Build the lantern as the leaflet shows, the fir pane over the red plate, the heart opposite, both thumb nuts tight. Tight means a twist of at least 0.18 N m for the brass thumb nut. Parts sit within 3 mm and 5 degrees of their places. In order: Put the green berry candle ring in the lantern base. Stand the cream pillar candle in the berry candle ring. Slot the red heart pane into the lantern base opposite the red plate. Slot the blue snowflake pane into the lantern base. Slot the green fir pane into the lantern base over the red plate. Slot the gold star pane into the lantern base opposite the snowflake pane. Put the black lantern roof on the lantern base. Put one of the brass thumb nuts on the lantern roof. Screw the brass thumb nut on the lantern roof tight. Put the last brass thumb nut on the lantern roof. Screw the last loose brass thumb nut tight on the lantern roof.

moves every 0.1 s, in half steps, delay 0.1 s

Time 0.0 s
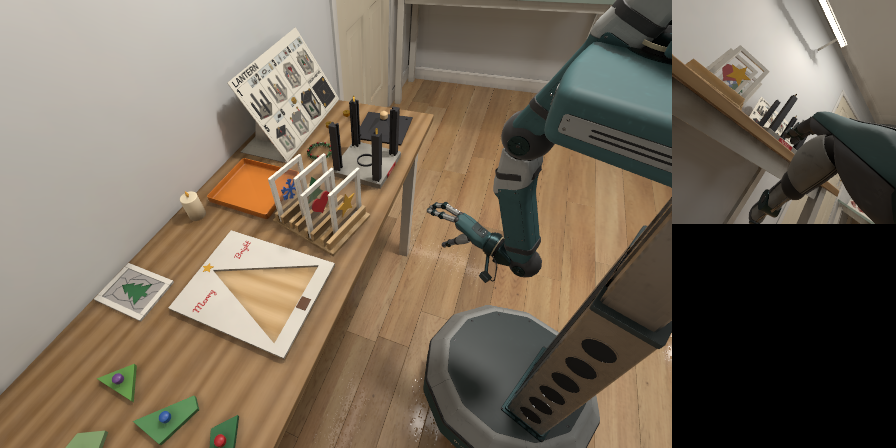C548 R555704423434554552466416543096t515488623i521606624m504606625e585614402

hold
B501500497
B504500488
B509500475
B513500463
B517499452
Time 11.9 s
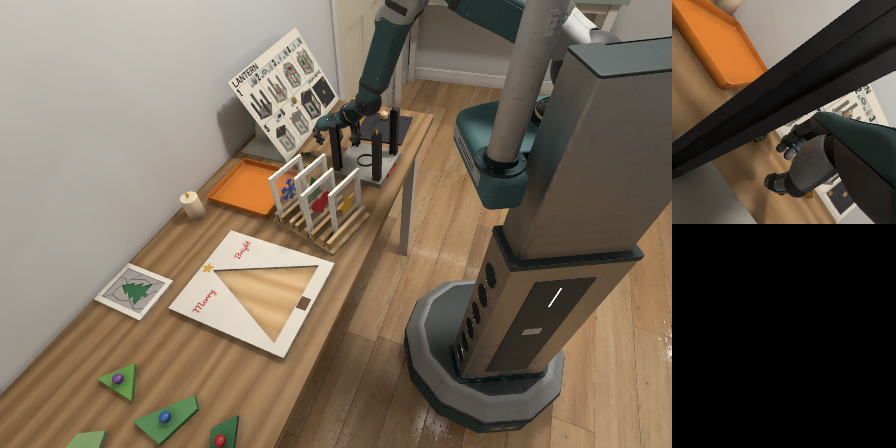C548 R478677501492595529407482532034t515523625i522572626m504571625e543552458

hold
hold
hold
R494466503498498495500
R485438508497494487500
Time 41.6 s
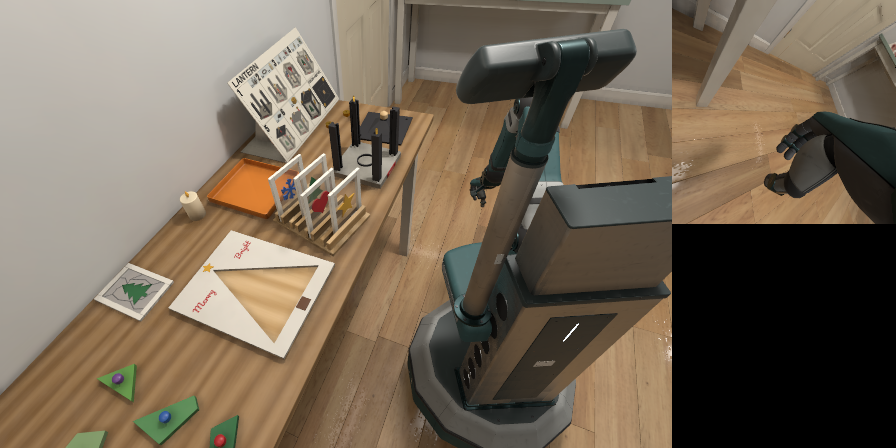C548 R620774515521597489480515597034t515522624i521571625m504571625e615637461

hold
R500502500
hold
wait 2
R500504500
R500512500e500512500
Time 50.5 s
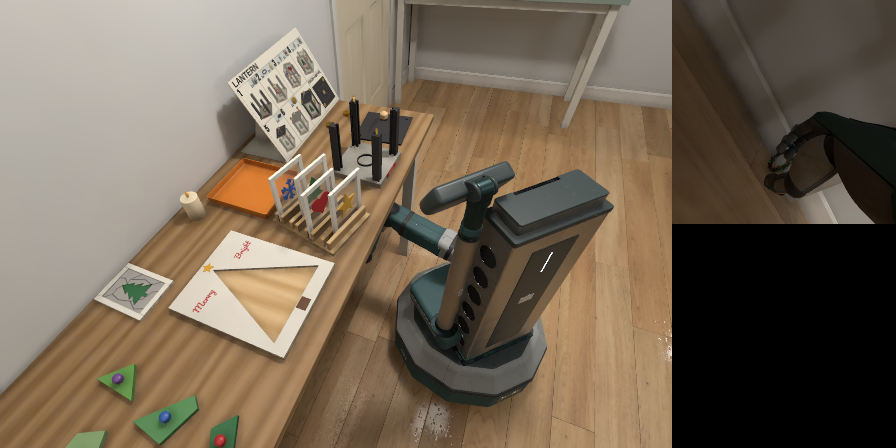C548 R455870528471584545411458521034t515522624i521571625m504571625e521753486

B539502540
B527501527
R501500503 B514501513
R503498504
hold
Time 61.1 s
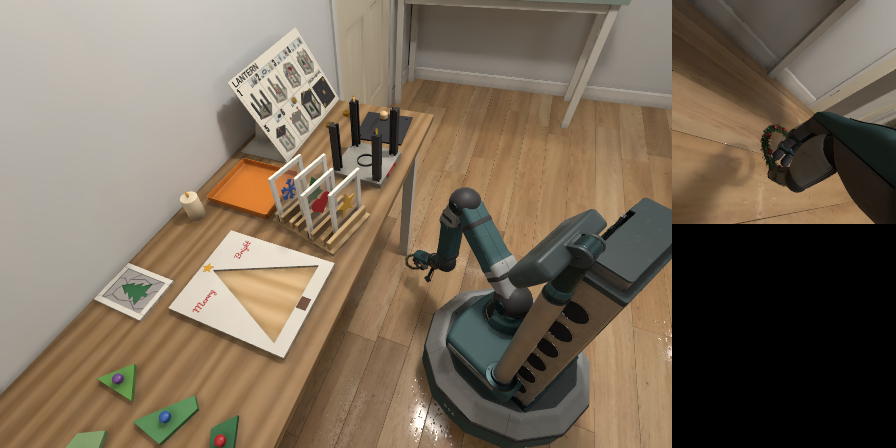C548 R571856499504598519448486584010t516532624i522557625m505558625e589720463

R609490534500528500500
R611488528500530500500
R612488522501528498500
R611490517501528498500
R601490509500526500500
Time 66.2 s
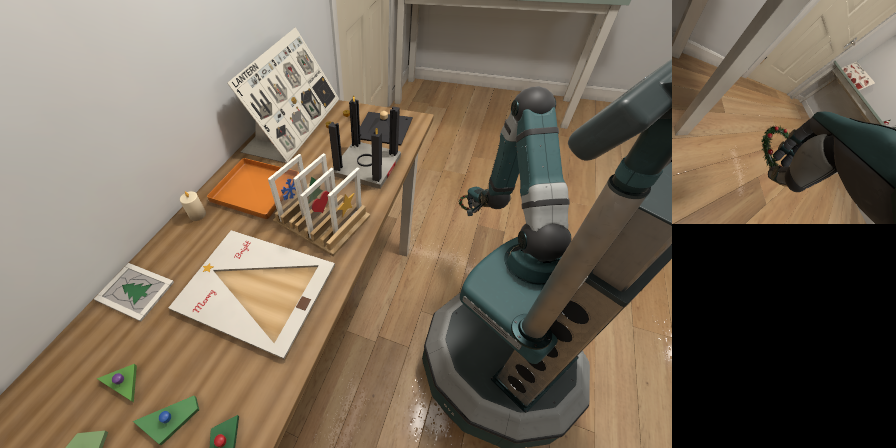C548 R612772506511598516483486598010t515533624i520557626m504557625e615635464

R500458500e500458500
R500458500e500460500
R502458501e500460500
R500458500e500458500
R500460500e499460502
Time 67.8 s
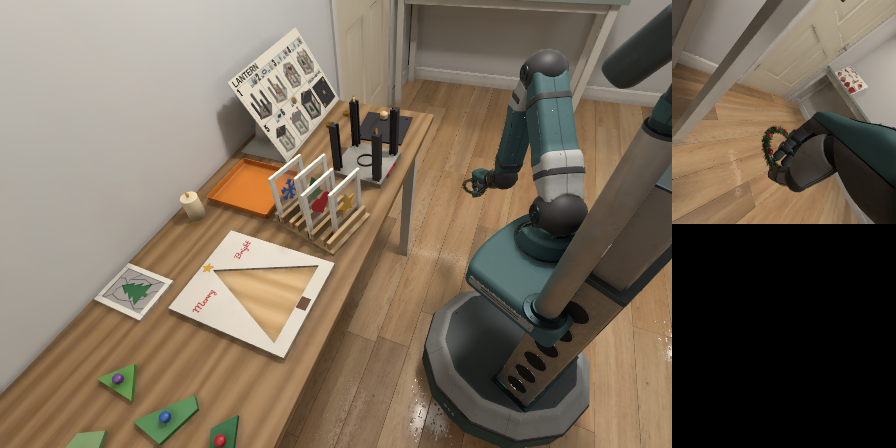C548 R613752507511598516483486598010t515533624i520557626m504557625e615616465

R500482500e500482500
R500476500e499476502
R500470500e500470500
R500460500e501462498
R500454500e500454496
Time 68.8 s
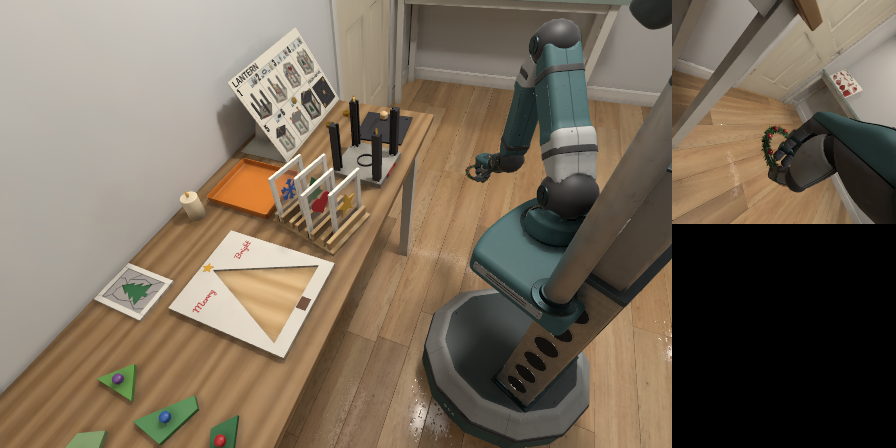C548 R613733507511598516483486598010t515533624i520557626m504557625e615596464

R501456498e500458500
R500456500e500456500
R500456500e500456500
R500458500e499460502
R500458500e500458500
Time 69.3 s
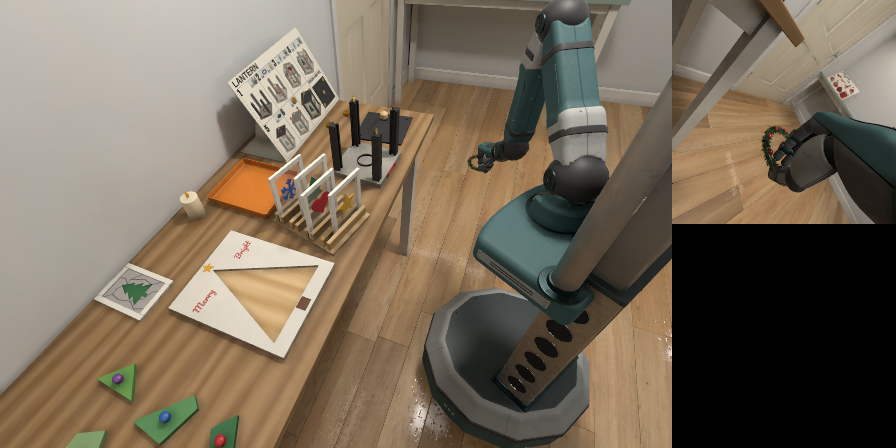C548 R613721506511598516483486598010t515533624i520557626m504557625e615584464

R500458500e500460500
R500460500e500460500
R500460500e501462503
R500458500e500458500
R500458500e500458500
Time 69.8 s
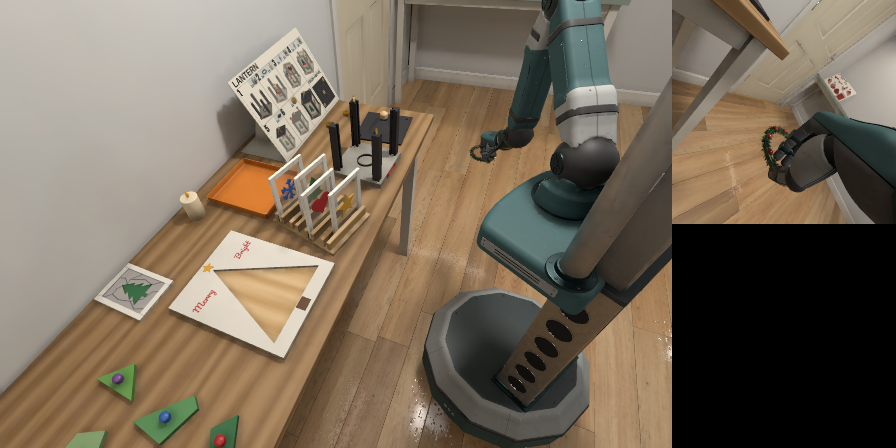C548 R613710506511598516483486598010t515533624i520557626m504557625e615573464

R500456500e501458498
R502458501e500458500
R500458500e500458500
R500460500e499460502
R500458500t499515495e500458500
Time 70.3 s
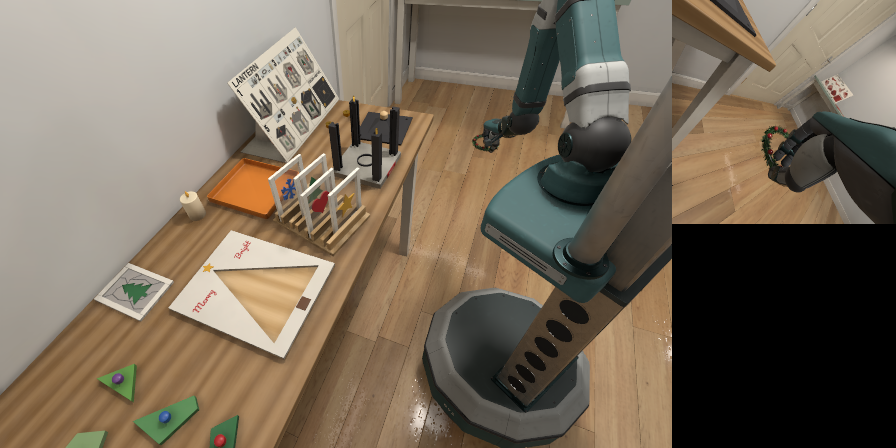C548 R613698507511598516483486598010t515533624i520557626m504557625e615561464

R500458500e500458500
R500458500e500458500
R500458500e500460500
R500458500e500458500
R500458500e500458500
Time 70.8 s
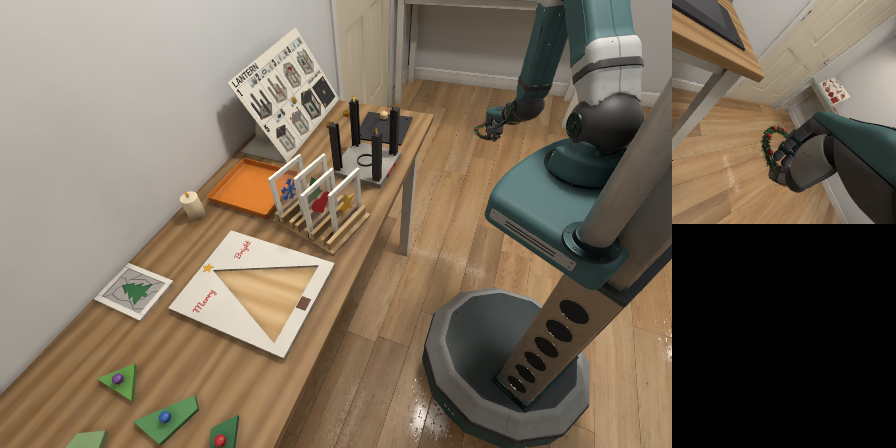C548 R613687507511598516483486598010t514533624i520557625m503558626e615550464

R500460500e500460500
R500460500e500460500
R500458500e500458500
R500458500e500460500
R500464500e500464504
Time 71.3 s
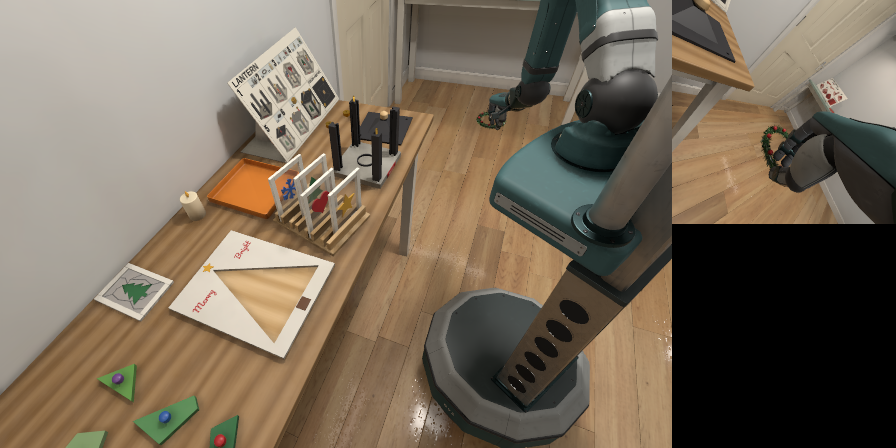C548 R613675507511598516483486598010t514533624i520557625m503558626e615539464

R500470500e500470509
R500478500e500478509
R500486500e500486504
hold
hold
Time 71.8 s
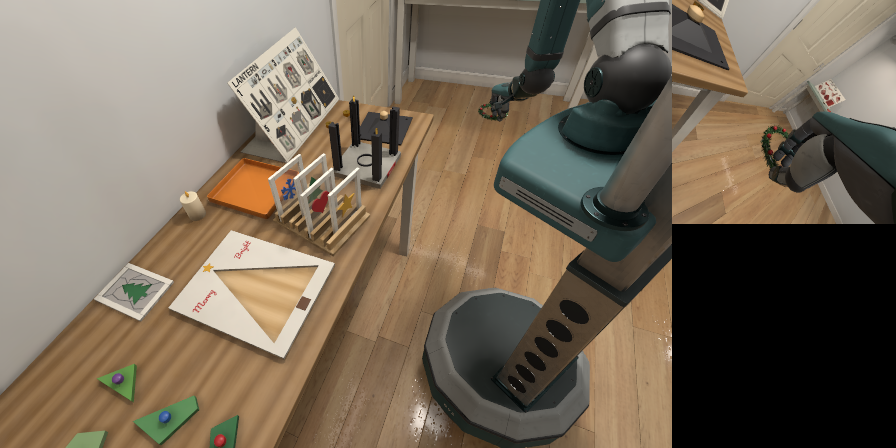C548 R613670507511598516483486598010t514533624i520557625m503558626e615534466

hold
hold
R464476504500490500500
R427456507500480500500
R411448503500476500500
R410450501500476500500
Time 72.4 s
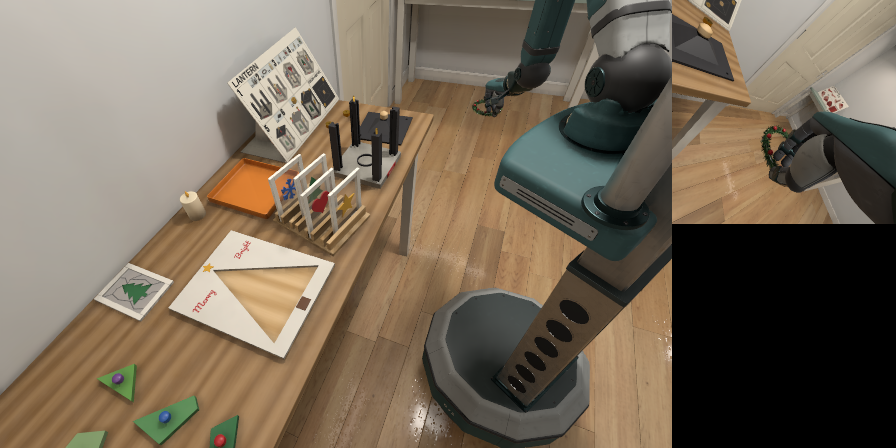C548 R600663507510598518472486595010t514533624i520557625m503558626e609527459

R409450498500476500500
R406450494500476500500
R406450490498476499500t501515496m501493497
R406450485498476499500
R408452482500478500500
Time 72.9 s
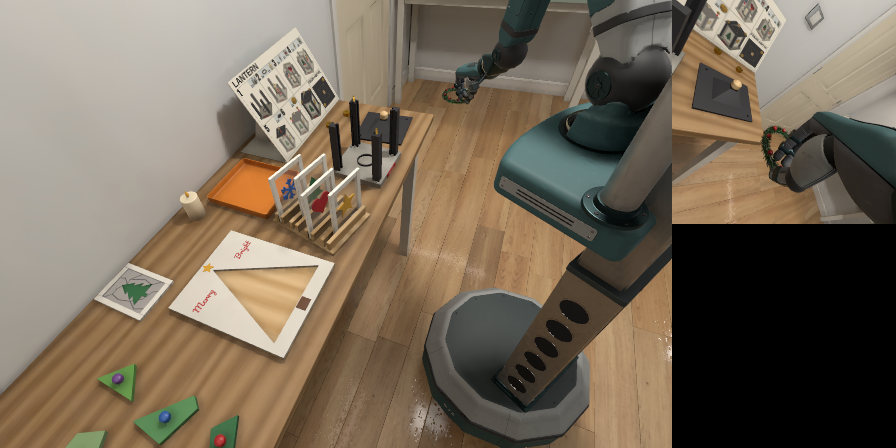C548 R579651506507598519454487588010t514533624i520557625m504558626e600518446

R408452477499478502500
R408452473500478500500
R408452468500476500500
R410452465500478500500
R412452461499478502500
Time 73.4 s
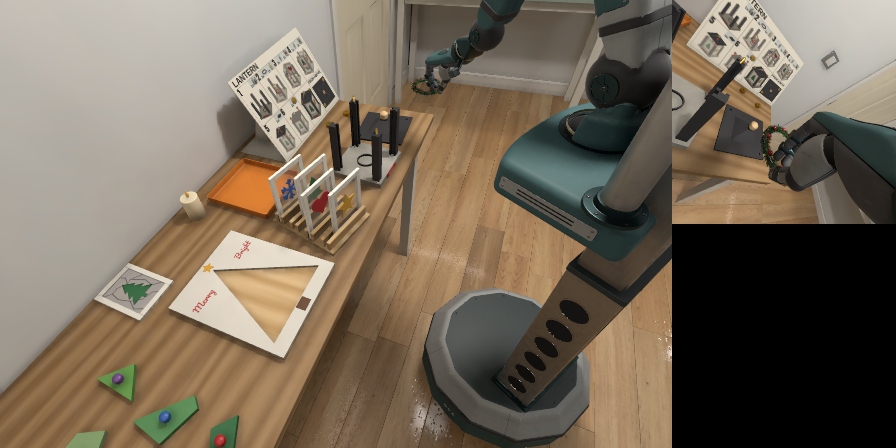C548 R556638500504598520436487576010t514533624i520557625m504558626e596511432

R414452458500478500500
R416452454500478500500
R417454451500478500500
R419454447498478499500t502515495i500491497
R421456444498478499500
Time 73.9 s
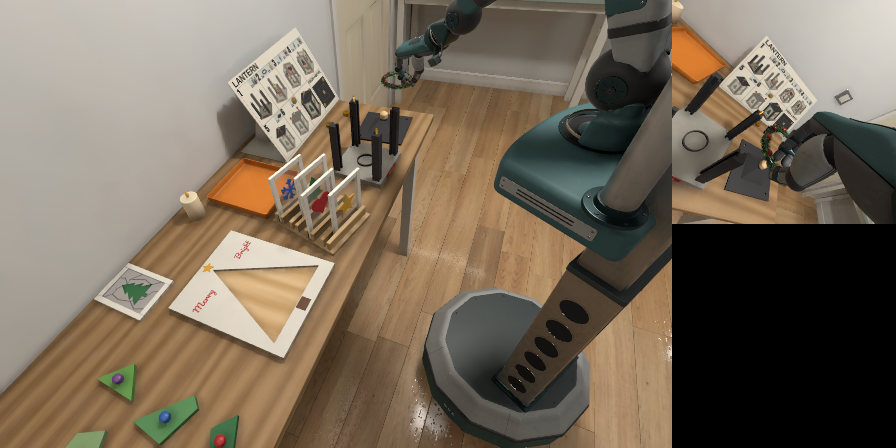C548 R534625488500598521422487561010t514533624i520557625m504558626e596507421

R423464444499480502500
R431500451499482502500
R441538461500486500500
R463564481500492500500
R480568494
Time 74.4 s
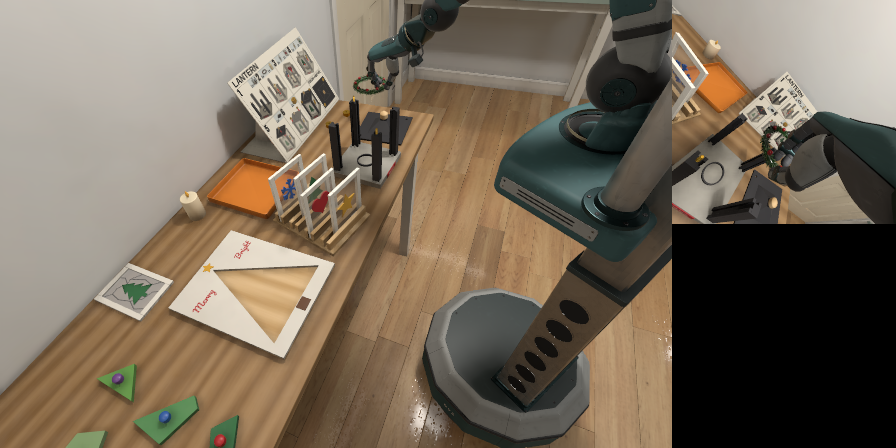C548 R517625477497598520413488547010t514533624i521557626m504558626e588510421

R493552501
R497530501
R498512499
R499504497500500500500
hold
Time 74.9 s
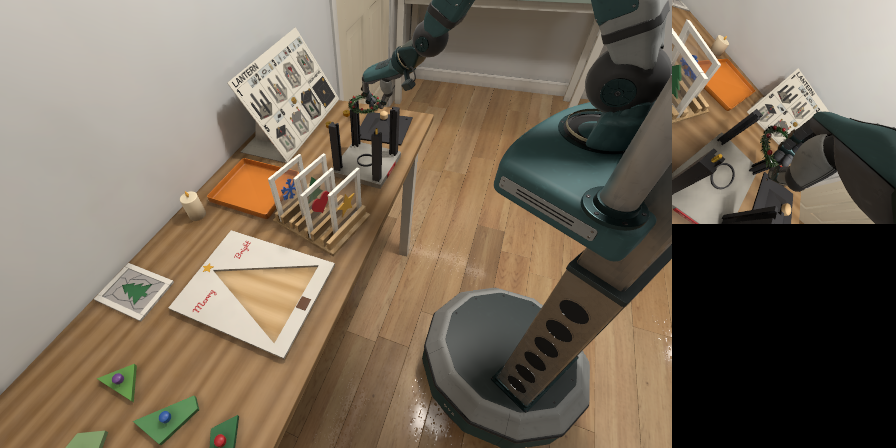C548 R515635477497598520413487547010t515533624i521557626m504558625e583513426

hold
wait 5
R499522502497502501500
R496546503496504500500
R496566503
R499576502
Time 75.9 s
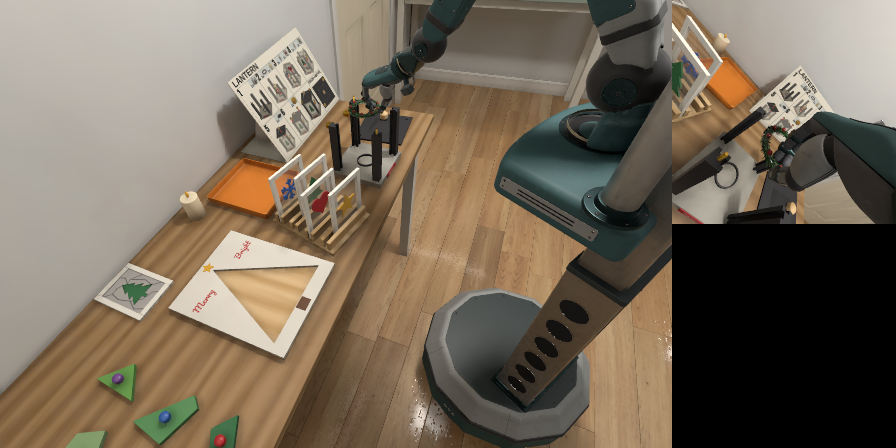C548 R515641477497598518413489549010t515533624i521557626m504558625e577518430

R500578500
R500578500t503516495m500494497
R500580500
R500580500
R500576500
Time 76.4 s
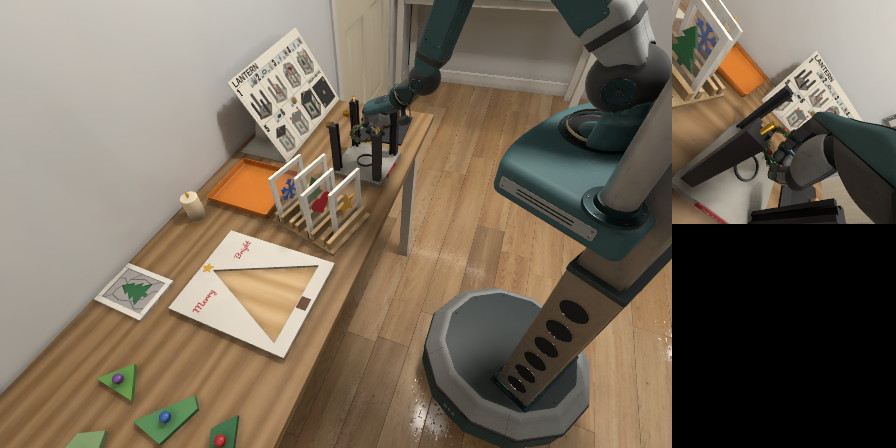C548 R515663477497598518413489549010t515533624i521557626m504557625e565532440

R500572500
R503560499
R503546499
R500524500
hold
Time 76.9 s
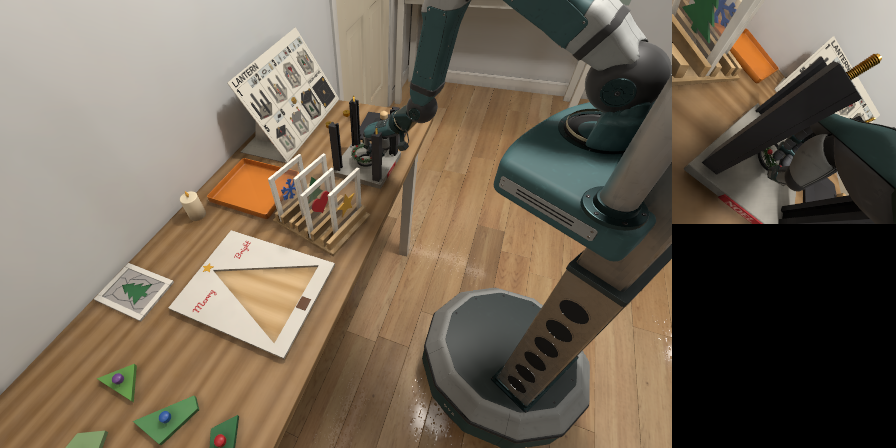C548 R515679477497598518413489549010t516533624i521557626m504557625e558544445

R500500500
hold
hold
R501506498502500501500
R502512496502498501500t501516495
R501514498
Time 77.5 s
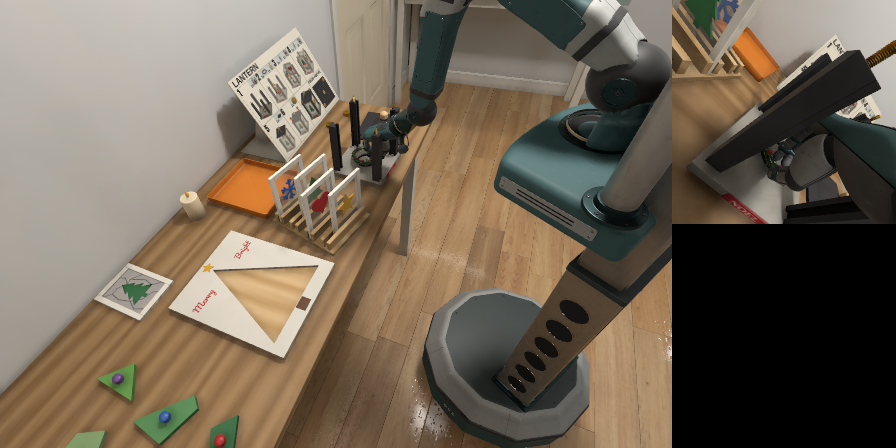C548 R515680477496598518413488548010t516533624i521557626m504557625e558546445

R500512500
R500508500
hold
hold
Rt500512496i500493497m500496498
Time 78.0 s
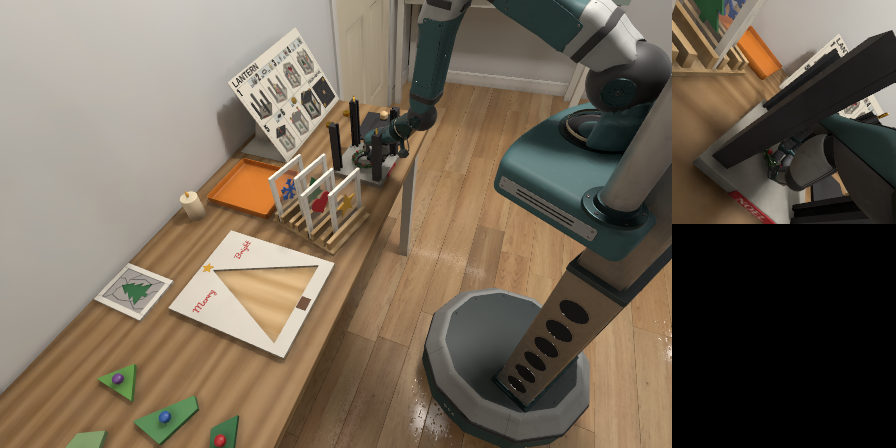C548 R515682477497598519413488548010t515533624i521557626m504557625e557547446

Rt500504499i500498499m500499499
Rt500499500i500501500m500501500
Rt500497500i500503500m500503500
Rt500495500i500505500m500505500
Rt500493500i500510500m500509500
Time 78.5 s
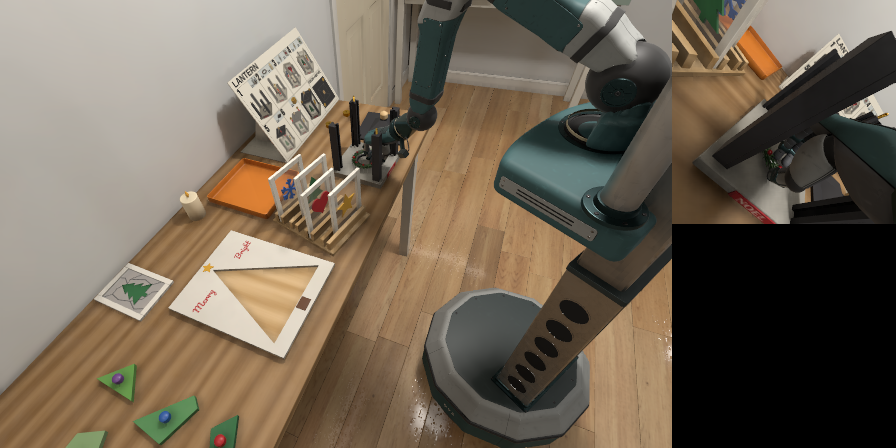C548 R515682477497598519413488548016t515529625i521560625m504561625e557547446

Rt500496500i500508500m500507500
Rt500499500i500504500m500504500
hold
hold
R500478500t500501500
R500450500
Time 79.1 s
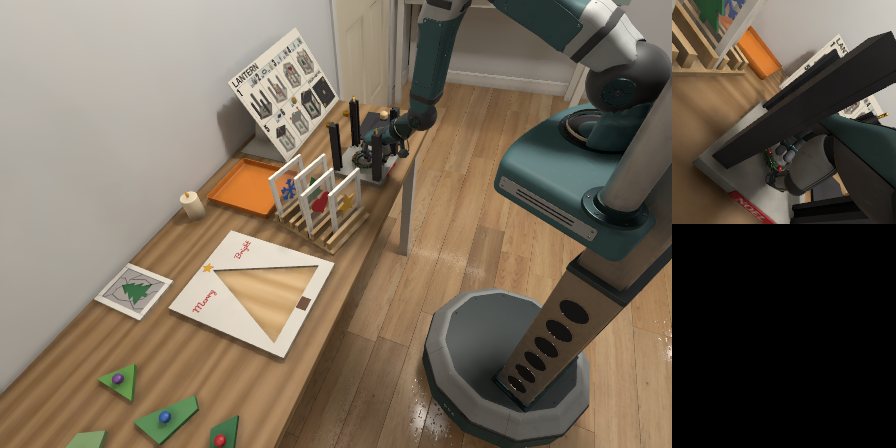C548 R515682477497598519413488548026t515526625i521567625m504567625e558546445

R503424499
R503408499
R500400500
R500398500
R500396500
